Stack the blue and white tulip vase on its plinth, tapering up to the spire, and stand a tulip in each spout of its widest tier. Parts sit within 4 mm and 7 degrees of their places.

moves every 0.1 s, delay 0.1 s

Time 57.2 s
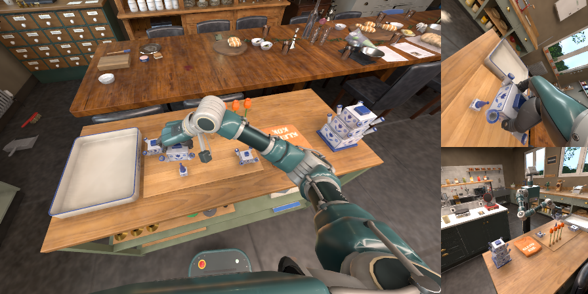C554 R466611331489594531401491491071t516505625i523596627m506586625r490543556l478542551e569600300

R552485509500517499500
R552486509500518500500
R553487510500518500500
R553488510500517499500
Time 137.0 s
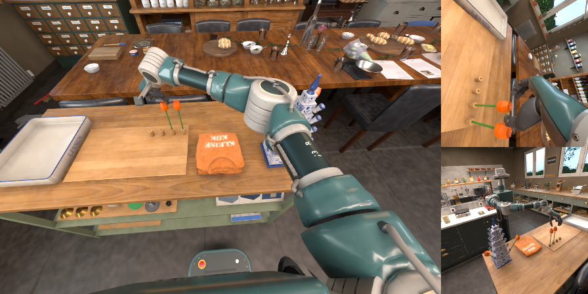C554 R437605381516592535409500542048t515515624i524578626m506579626r490541566l479539560e526559319

R500521499t500505500i500495500m500494500
R500516499t500505500i500495500m500494500
R500509500t500505500i500494500m500494500
Rt500504500i500494500m500494500
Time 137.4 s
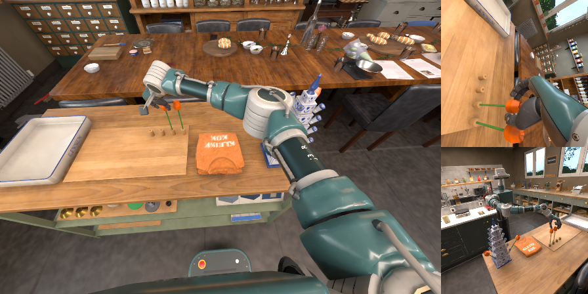C554 R437612381516592535409500542036t515521625i524572626m506572626r490541566l479539560e526563318

Rt500504500i500494500m500494500
R500499498t500505500i500494500m500494500
Rt500505500i500494500m500494500
Rt499500500i500494500m500499499
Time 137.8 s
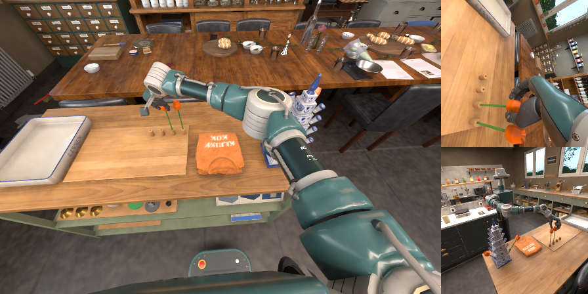C554 R437612381516592535409500542026t515524625i524564626m506566627r490541566l479539560e526563318

Ri500494500
hold
Rt501511498i499498499m500494499r500500499l500500499
R500498499t502516497i499496498m500492498r500500497l501500497
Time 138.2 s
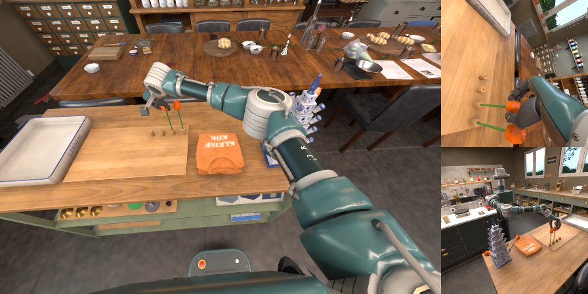C554 R437612381516592535409500542024t515523625i524560626m506565626r490541566l479539560e526563318

R500492499t502516497m500492498
R500485498t501515496i499494498m500491497r500500497l501501497
R500475498r500500497l501500497
R500470498r500500497l500500498
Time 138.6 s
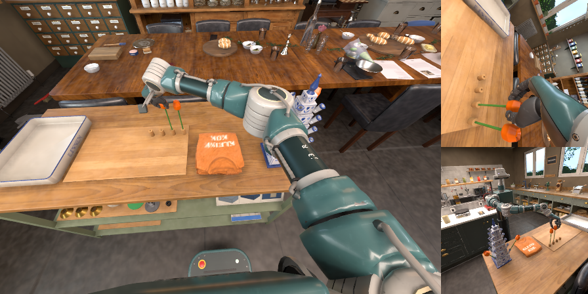C554 R437608381516592535409500542022t515526625i524560626m507565626r490541563l479539556e526561318

R499471498i498493498r500500497l500500498e497484501
R499480498t501515496r500500497l500500498e498487500
R499489499t501516496m499490496l500501498
Rr500501497l500501498
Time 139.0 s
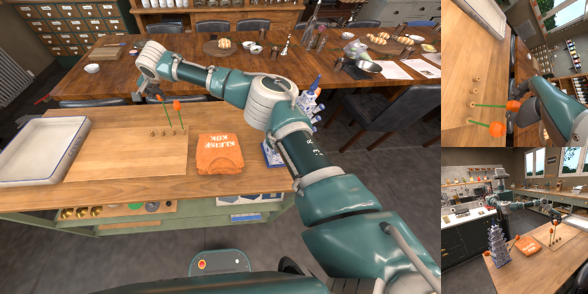C554 R437598381516592535409500542022t515525624i524560626m507565626r490540559l479539553e526556319

R500499499t501517496
Rl500501499
R501499497i499493497r499501499
R506498492500499499500t501518495l500501499
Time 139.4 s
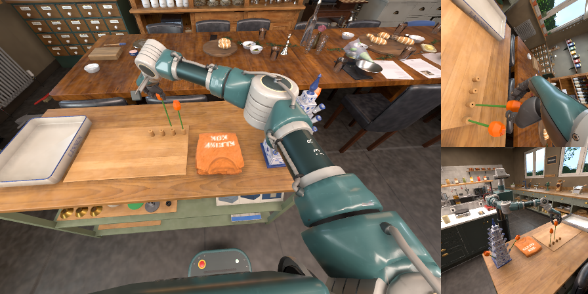C554 R437598381516592535409500542022t515525625i524560625m506565626r490542557l478541551e526555319

R514497485500496498500r499502499
R524495475500493497500t501519495m500490496
R533494466501490497500i498492498m500489496
R539492461501488496500
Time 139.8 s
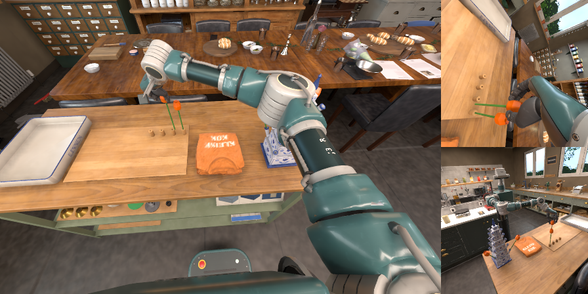C554 R446596372516591537406503533022t515526625i524560625m507565626r490543556l478542551e540555320

R542492460500486495500e552494497
R543492460500485494500
R544493461500485494500
R544492462500484494500
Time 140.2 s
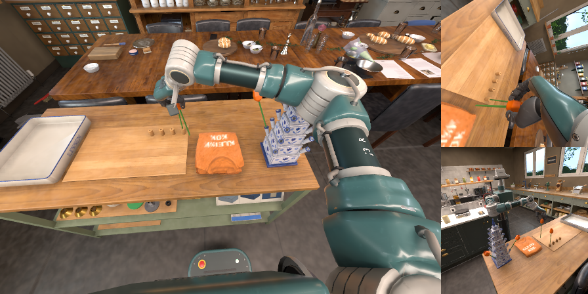C554 R464592357514590542401509514022t515526625i523560626m507565626r490543556l478542550e561551318

R544492463500484494500
R545492463500483493500
R546492464500482493500e546493478
R546491466500482493500e545492475
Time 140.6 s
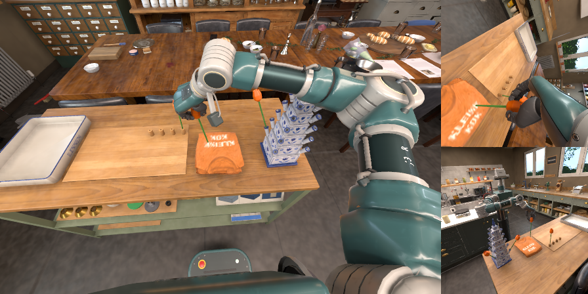C554 R483589342511588547402518490022t515526625i523560626m507565626r490543556l478542550e580550310

R547491467500481493500
R547492467500481492500
R548491468500481492500
R547491469500481492500
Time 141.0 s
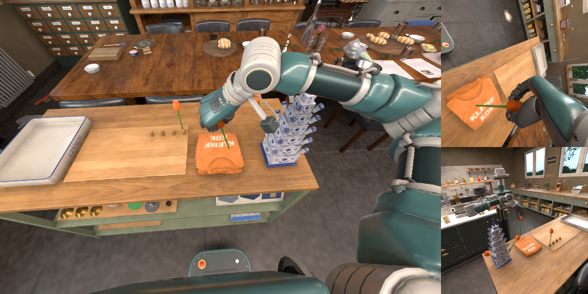C554 R502586330507586550410528465022t515526625i523560626m507565626r490543556l478542550e597549298

R546491471500481493500
R545491473500480493500
R544491476501480493500
R542490482501481493500e522497465
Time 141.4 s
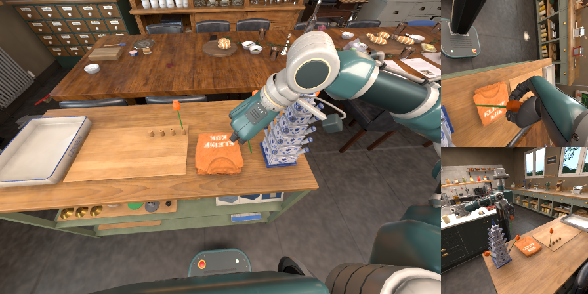C554 R521582319500585553426536443022t515526625i523560626m507565626r490543556l478542550e610549283

R539491487500481492500e518496470
R535494495500482493500
R530500500500484494500
R520509503500489496500
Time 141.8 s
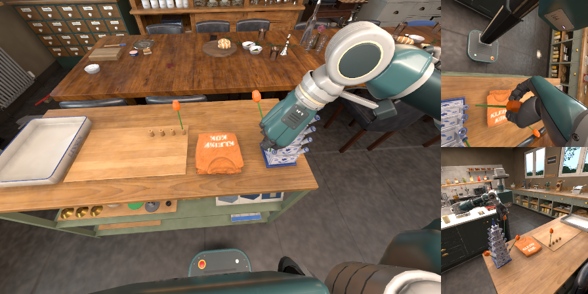C554 R536580317495584554447543427022t515526625i523560626m507565626r490543556l478542550e616548272

R510516503
R502512502
hold
hold
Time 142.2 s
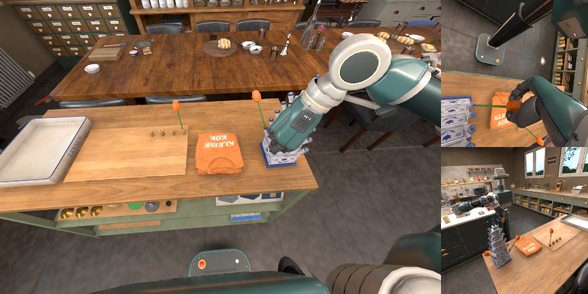C554 R539585318494585553451544425022t515526625i523560626m507565626r490543556l478542550e617550271

R499500498
hold
R499502500500500499500
R499504501501501498500
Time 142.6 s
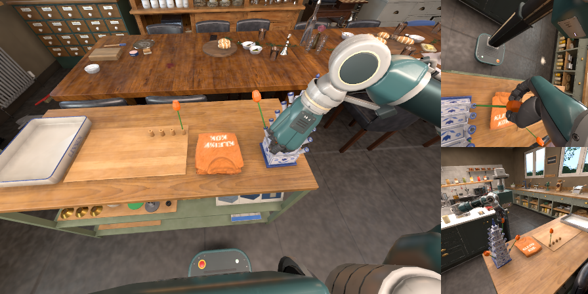C554 R539585318494584553451544425022t515526625i523560626m507565626r490543556l478542550e617550271

R498505502500501498500
R498505501500501498500
R500506501
R501508501
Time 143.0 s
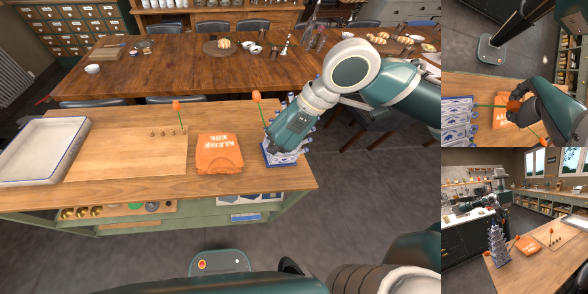C554 R539588319497584553451545426022t515526625i523560626m507565626r490543556l478542550e616551272

R502511503
R503514504
R504515505
R504514504
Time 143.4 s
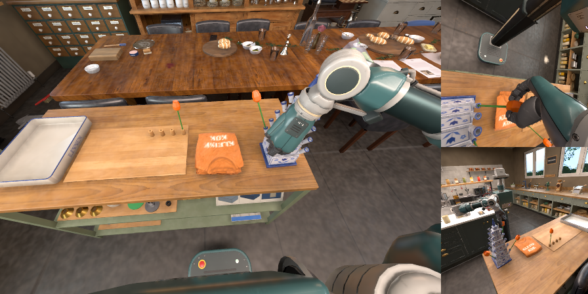C554 R540592321497585553451545426022t515526625i523560626m507565626r490543556l478542550e617552271

R502508502
hold
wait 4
R498499499
hold
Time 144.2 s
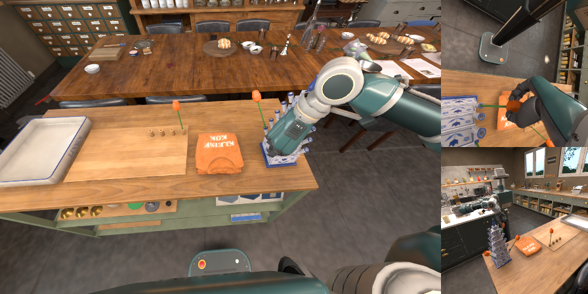C554 R541595322497584553451545426022t515526625i523560626m507565626r490543556l478542550e617553270

hold
hold
R499501499t501510498i500496499m499494498
R500502500t499500500i500499500m500499500
Rt500499500i500501500m500501500
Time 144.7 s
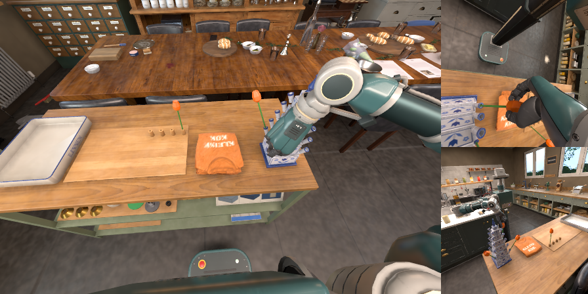C554 R541596322497584553451545426023t515524625i524560626m506565626r490543556l478542550e617553271

R499500499t500499500i499502500m501502500
Rt501499500i500503500m500502500
R498498498t500498500i500503500m500503500
R496490496t500493500i500512500m500507500r500498504l500499503
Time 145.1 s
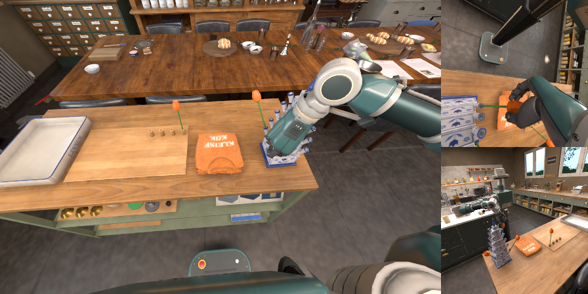C554 R541596322497584553451545426028t515523625i524563626m507568626r490543556l478542550e617553271

R493482493t500490500i500515500m500511499r500499503
R486474493500501500500t500494500m500508499r500498507l501498506
R478471496499502501500r500500504l501499503
R466481510498505503500r500500504e483491530
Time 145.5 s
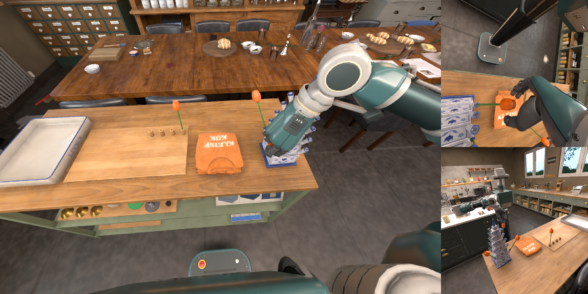C554 R538588320497584554450545426048t515515625i524577626m507578625r490541562l478540556e616552273

R458495525497507505500r500500502l500500502
R454503533496509506500r500500502
R453505534496509507500t500501500
R453505533497509507500r500499501l501500502
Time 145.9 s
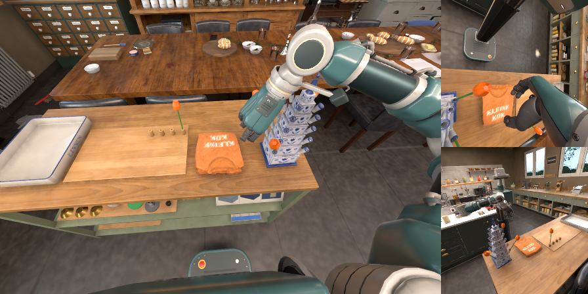C554 R521585330497587549439537430049t515515625i524578626m507578625r490541564l478539558e606549288

R453505533497509507500r500499501
R453504533497509506500e464503531
R453505534497509506500r500500501e464501527
R453505534497509507500
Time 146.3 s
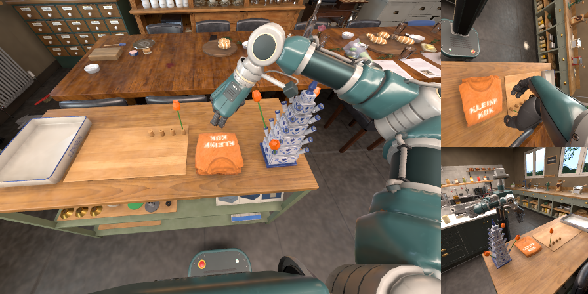C554 R502588344495589545428528436048t515515625i524578626m507578625r490540566l479539559e592551302

R453505534497509507500
R454504534497509507500
R454505534497509506500
R453505534497509507500
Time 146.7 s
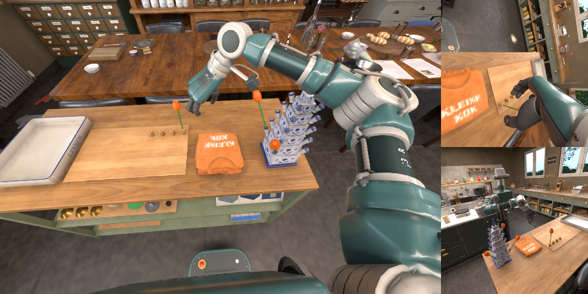C554 R483590358492591540418517445048t515515625i524578626m507578625r490540566l479539560e575553312

R453505533498509507500e453505515
R454505534498509507500e451504512
R455505534498509506500e448503509
R456508532497509506500e446505505
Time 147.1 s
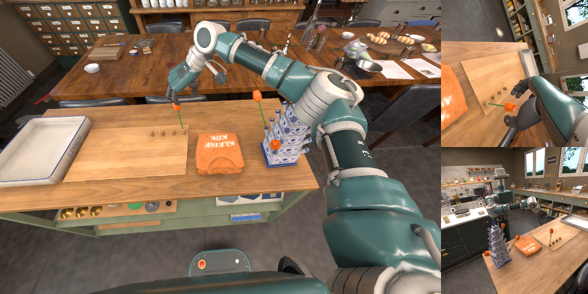C554 R463592372489593536411507455048t515515625i524578626m507578625r490540566l479539560e556555319

R461512528498508505500
R476516517499505504500
R491519507
R500513501
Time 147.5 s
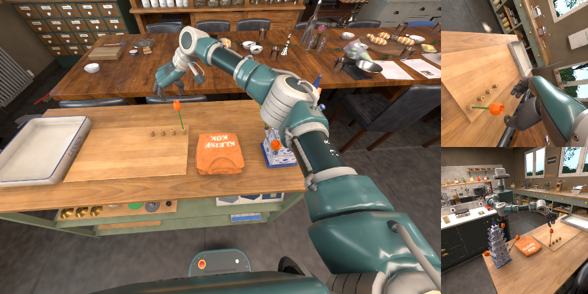C554 R451599382487593534407500464048t515515625i524578626m507578625r490540566l479539560e537558320

hold
hold
hold
R499501499
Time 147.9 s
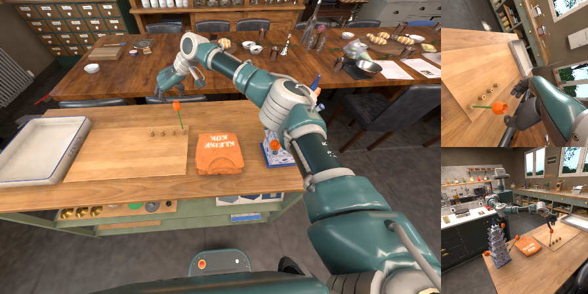C554 R450600382486593534407500464048t515515625i524578626m507578625r490540566l479539560e536559320

hold
R499503499
R500509499
R500517499
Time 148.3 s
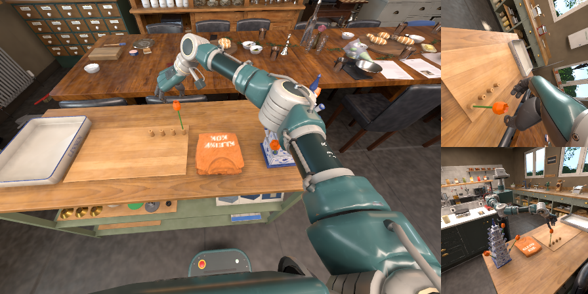C554 R450602382486593534407500464048t515515625i524578626m507578625r490540566l479539560e536560320

R501522499
R501522499t500506500i500494500m500495500
R501520500
R500513500i500494500m500495500
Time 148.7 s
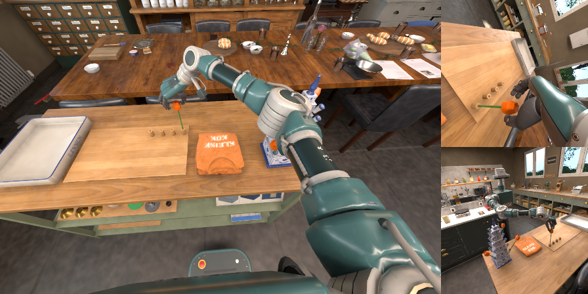C554 R451611382486593534407500464040t515519625i524574626m507575625r490540566l479539560e536565319

R499506499t500505500i500494500m500495500
Rt500505500i500494500m500495500
Rt500505500i500493500m500495500
Rt500506500i500493500m500495500
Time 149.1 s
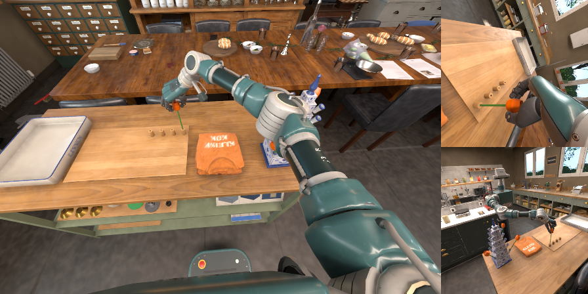C554 R451612383486593534407500464028t515525625i524566626m507569625r490540566l479539560e535566319

Rt500503500i500493500m500495500
Rt500505499i500497499m500498499
R500500497t501512497i499495498m499497498r500500498l500500498
Rt502519494i499493497m499494497r500500497
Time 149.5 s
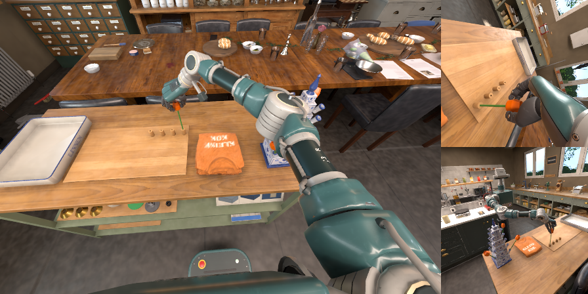C554 R451612383486593534407500464025t515525625i524563626m507567625r490540566l479539560e535566319

Rt502520494i498491497m500492497r500500497l501500497
Ri498489497m500491497r500500497
Rr500500497l501501498
Rr500500497l500500498
Rr500500497l500500498
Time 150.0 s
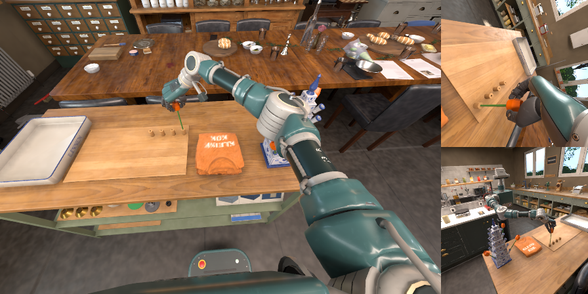C554 R451612382486593534407500464023t515527624i524564626m506567625r490540561l479540555e536566319

hold
Rr500501497l500501498
R499498499
R499493499
R499485498r500501498l500501498e500489501
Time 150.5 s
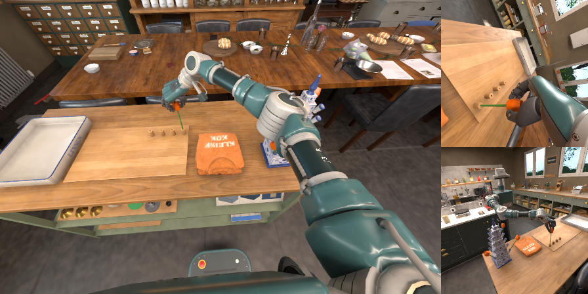C554 R451612382486593534407500464023t515527624i524564626m506567625r490541558l478541553e536566319

R499475498
R500469498
R499472498r499502499
R499480498
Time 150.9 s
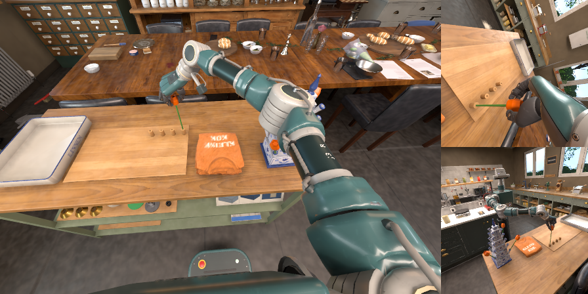C554 R451602382486593534407500464023t515527624i524564626m506567625r490542556l478542551e537559320

R499489498
hold
hold
hold
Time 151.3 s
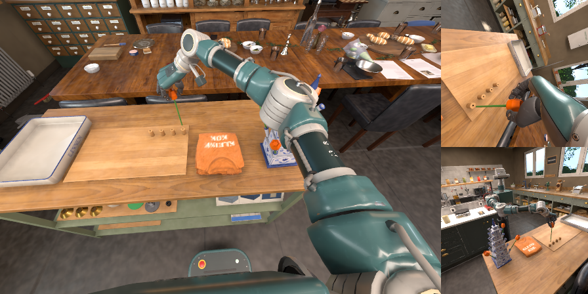C554 R451598382487593534407500464023t515527624i524564626m506567625r489543555l478542551e537558320

R505498493501500500500
R512496485
R523493475501500501500
R531491468501499502500e552502495
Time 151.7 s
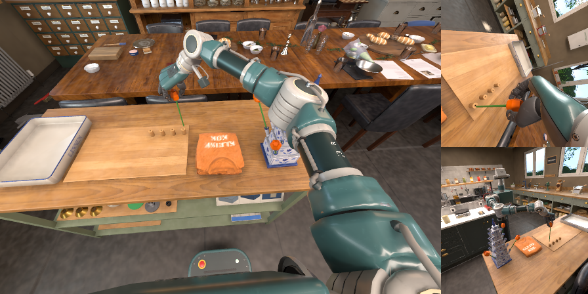C554 R456597377486592536407500464023t515527624i524564626m506567625r489543555l478542551e547558319

R537490463501499502500e557499491
R539489460501498502500
R538489459501498501500
R538490459501499501500
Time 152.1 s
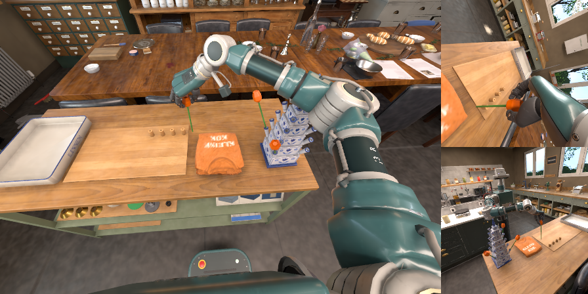C554 R472592362483591538408498462023t515527624i524564626m506567625r489543555l478542551e570558314

R538490460501499501500
R538489460501499502500e548498473
R538489460501498502500e546496470
R538489460501498501500
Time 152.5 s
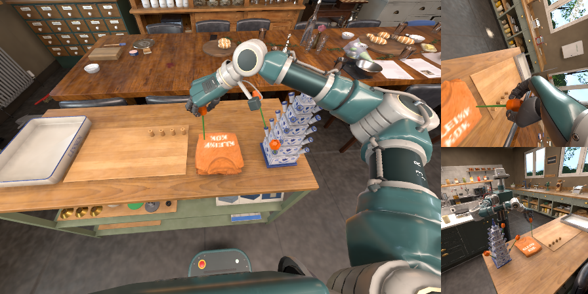C554 R488588346479589540408497460023t515527624i524564626m506567625r489543555l478542551e590557303

R538489460501498501500
R538489460501499501500
R538489460501499501500
R539489460501499502500
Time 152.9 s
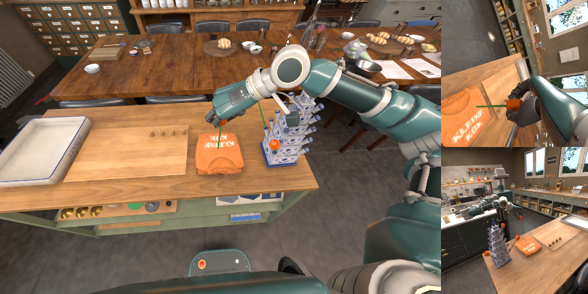C554 R504583330477588542409496459023t515527624i524564626m506567625r489543555l478542551e607556287

R540490461501498502500
R541491462501498502500
R541493463502498502500
R543494465502498503500
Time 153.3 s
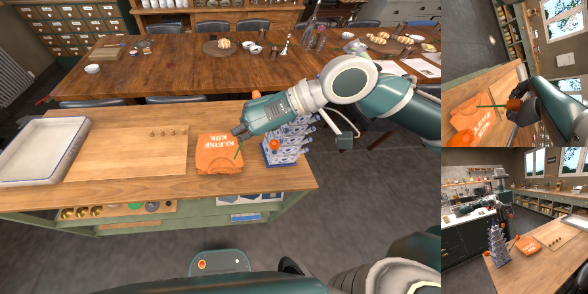C554 R519580317474586543410494457023t515527624i524564626m506567625r489543555l478542551e617555270

R545497467503497503500
R548500471504497503500
R550504479504496504500e502487426
R553506488504496505500e496491440
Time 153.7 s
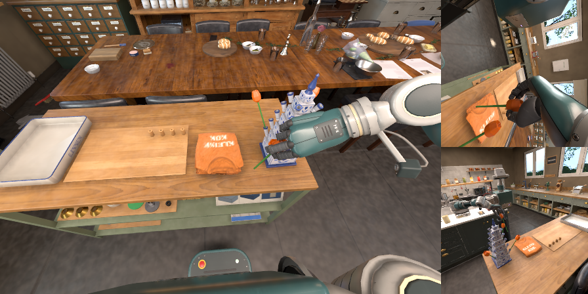C554 R540579304468582547412492453023t515527624i524564626m506567625r489543555l478542551e624547232

R555505499504496505500e495496459
R556503508504497504500e496497476
R555501515503498503500e499502491
R553499520503498503500
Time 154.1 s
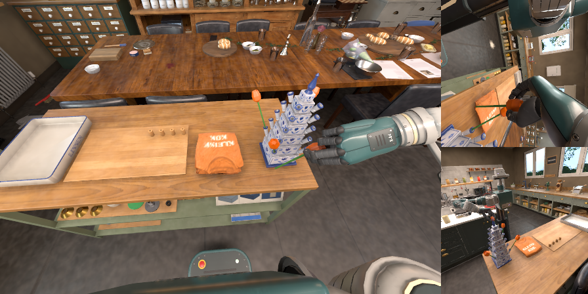C554 R560581305461578549415489449023t515527624i524564626m506567625r489543555l478542551e623546220

R552497523503498503500
R551497525503498502500
R550496527502499501500
R549496527502499501500
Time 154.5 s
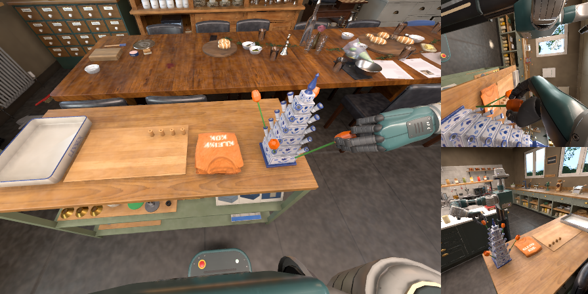C554 R584580316456574551417488446023t515527624i524564626m506567625r489543555l478542551e623548227

R545500526502499502500
R539505523502499502500
R523512516
R507516508501500499500
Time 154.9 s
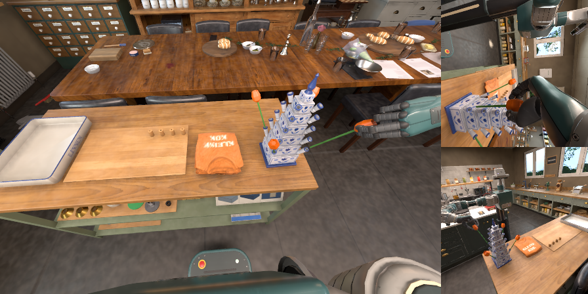C554 R599582325453572551418486445023t515527624i524564626m506567625r489543555l478542551e624550237

R498511502501500499500
hold
R499500499
hold
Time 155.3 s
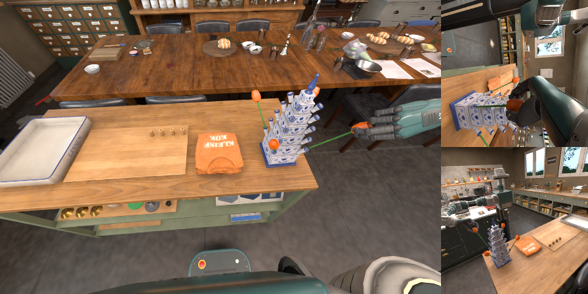C554 R599585325453572552418487444023t515527624i524564626m506567625r489543555l478542551e624550238

hold
hold
Rt502518495i498488496
R498499499
hold
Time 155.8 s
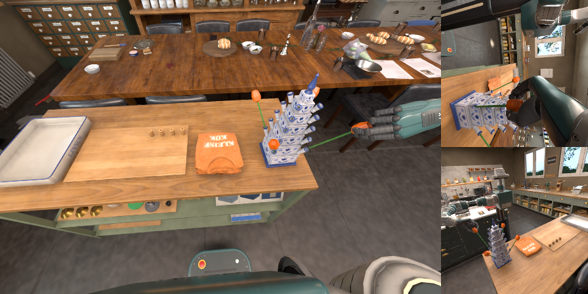C554 R599585326454572552418487444023t515527624i524563626m506567625r489543555l478542551e624550238

hold
R499499499
hold
R499501499
R498505499
R497509500500499500500
R496509501
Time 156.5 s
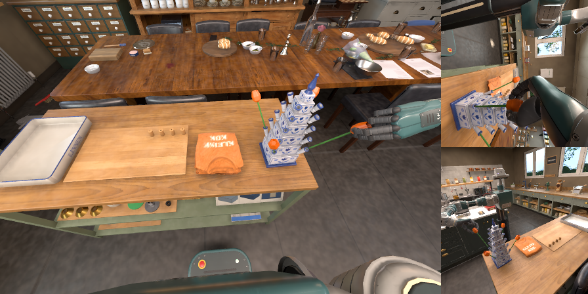C554 R599587326453572552418487444023t515527624i524563626m506567625r489543555l478542551e624550238

R495510502
R494512503
R493514503500500499500
R493515503
